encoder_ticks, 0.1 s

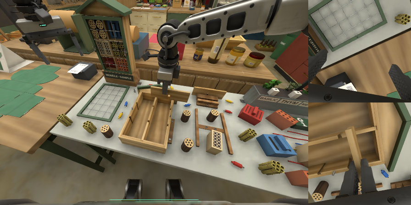R joints 113 17 -116 91 -67 73 -11, 450 -47 144, 0 -1 -100, 97 -24 0, 7. L joints 113 46 -104 63 -77 100 -127, 532 361 254, 0 0 -100, -60 80 0, 110. Torso joints 391. Base. Head 0 49. Camera 118 0 442, 66 0 -75, 0 -100 0
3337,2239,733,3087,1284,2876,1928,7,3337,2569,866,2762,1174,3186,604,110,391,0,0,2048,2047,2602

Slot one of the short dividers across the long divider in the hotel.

3329,2151,756,3049,1298,2875,1980,0,3337,2569,866,2762,1174,3186,604,110,392,0,0,2048,2047,2600
